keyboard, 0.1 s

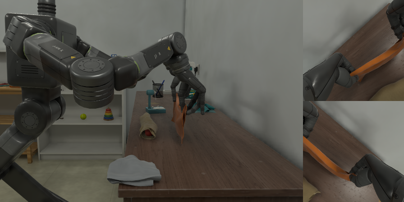R 122 180 810, -21 98 3, 97 20 10, 0, tips 14 37 123, 19 49 125, 3 48 124, -12 47 121, -27 88 110. L 117 181 1003, -21 98 -3, -98 -20 7, 0, tips 14 -31 124, 18 -46 124, 4 -45 124, -12 -47 122, -27 -49 109. Base. Camera 1108, 0 18 98, 100 -1 0

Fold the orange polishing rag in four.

R> d7 f4 j2 L> d7 f5 j2
